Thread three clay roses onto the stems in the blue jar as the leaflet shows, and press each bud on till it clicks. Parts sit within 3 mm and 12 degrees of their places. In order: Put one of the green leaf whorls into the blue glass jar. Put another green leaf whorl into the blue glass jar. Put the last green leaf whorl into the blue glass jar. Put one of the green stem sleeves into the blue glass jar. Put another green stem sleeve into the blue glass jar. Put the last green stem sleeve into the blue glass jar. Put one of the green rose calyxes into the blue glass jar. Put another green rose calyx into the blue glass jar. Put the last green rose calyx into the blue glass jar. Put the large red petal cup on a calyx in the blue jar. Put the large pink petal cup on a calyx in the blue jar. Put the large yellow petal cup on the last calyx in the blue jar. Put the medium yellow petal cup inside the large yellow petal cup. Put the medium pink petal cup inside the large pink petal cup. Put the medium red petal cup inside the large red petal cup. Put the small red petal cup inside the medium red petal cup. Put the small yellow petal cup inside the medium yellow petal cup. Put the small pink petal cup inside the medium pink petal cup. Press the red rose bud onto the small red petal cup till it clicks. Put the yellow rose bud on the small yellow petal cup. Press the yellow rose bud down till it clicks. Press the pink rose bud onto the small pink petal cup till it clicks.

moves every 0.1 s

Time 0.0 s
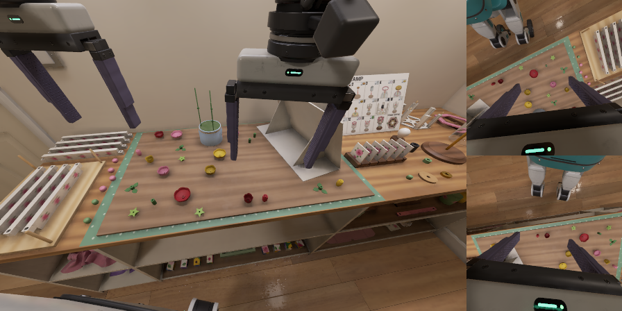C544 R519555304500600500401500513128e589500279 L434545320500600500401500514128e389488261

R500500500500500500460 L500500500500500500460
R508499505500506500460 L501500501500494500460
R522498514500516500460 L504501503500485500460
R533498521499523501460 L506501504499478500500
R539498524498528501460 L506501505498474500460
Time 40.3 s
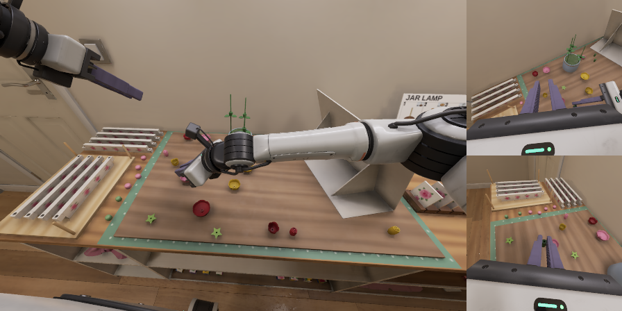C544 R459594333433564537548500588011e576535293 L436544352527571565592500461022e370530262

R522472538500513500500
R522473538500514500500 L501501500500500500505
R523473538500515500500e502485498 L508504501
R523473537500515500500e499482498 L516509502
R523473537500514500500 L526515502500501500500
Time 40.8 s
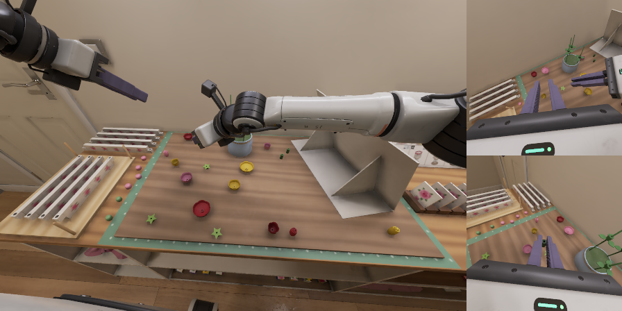C544 R472579355445565553570501571011e578526292 L440546353527571565592500461027e370530264

R522473538501514500500 L534519502e508495516
R522473538501514499500 L540521503501502500500e511494520
R523472537500514499500 L545523503501503499500e514496524
R523472537500513500500 L546526503501503499500
R523473537501512500500 L546526503501503499500
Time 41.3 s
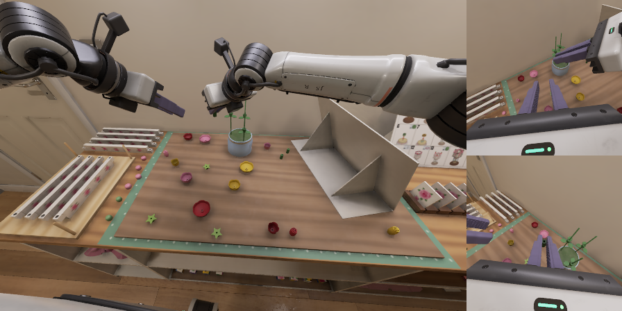C544 R484564376461565565586500551011e574520291 L462558355530570564591500458027e377528276

R523473537501511500500 L547525503501504499500
R522475537501510500500 L547524503501504499500
R520479533501508500500 L546525503501504499500e527503528
R517484528501506500500 L546525503501504499500e529504527
R511496518500504500500 L546524503502504499500e531508526
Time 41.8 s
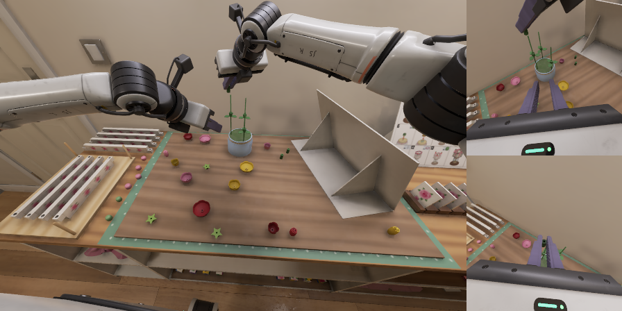C544 R495551395473565571593500536011e564518292 L489573357536569563587499451027e392530293

R505507508 L546525503502504499500e532510524
R501508503 L546525503501504499500
R501505501501500500500 L546524503501504499500
L546525503501504499500
L545525504502504499500
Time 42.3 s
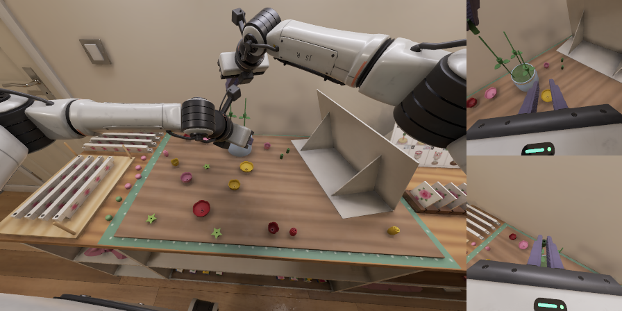C544 R497554397474564572594500534011e564519292 L515587358542567561583499445027e413537305

L545525506502504499500e539515512
L544526509501504500500e541512510
L543526513501503500500
L541527517501503499500
L537526523501503499500
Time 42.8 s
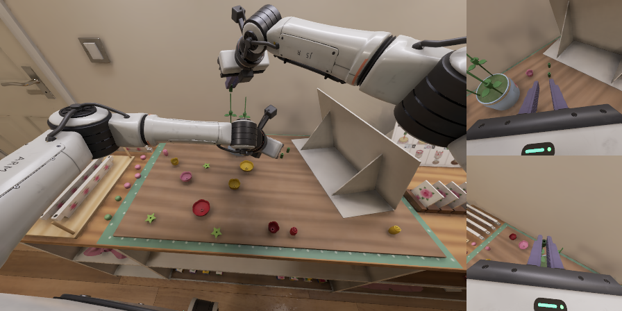C544 R497553397474564572594500535011e564519292 L540600364546566560579500439027e435545311

L532526528502503499500
L526523528
L520519525501502499500e531508496
L514513520
L508508515
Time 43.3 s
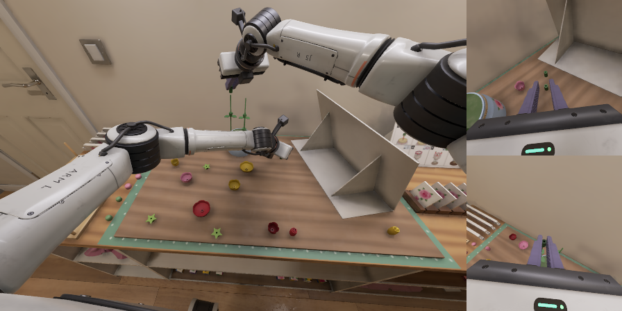C544 R497554397474564572594500534011e564519292 L554613377549564558577499436027e453552309

L503505508
L500501503
hold
hold
R499501500 L503507502
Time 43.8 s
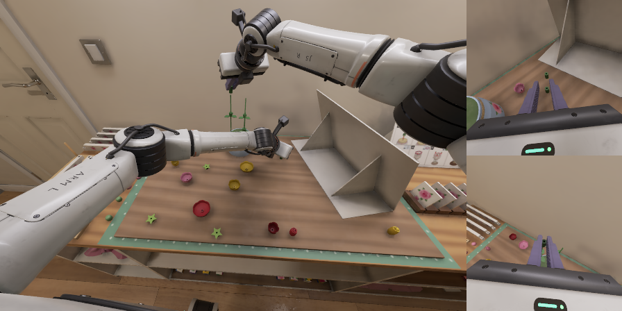C544 R497554397474564572594500535011e564519292 L555615379550564559577500436027e455553308

R499503500 L506514504
R500504500 L506517503
R500504500 L504515502
R500504500 L502511501
R500504500 L500508501
